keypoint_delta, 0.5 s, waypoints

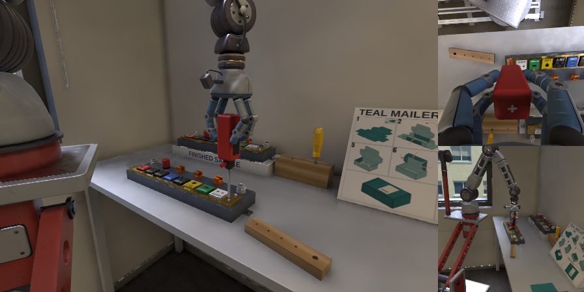R 25 106 499, -2 100 0, -78 -2 63, 34, tips 19 -24 145, 18 26 145, -18 25 145, -18 -23 145. Camera 324, 0 25 97, 100 1 0

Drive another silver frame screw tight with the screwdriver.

R500507500488501509511501490t499542474i500442458m501443456r500554460
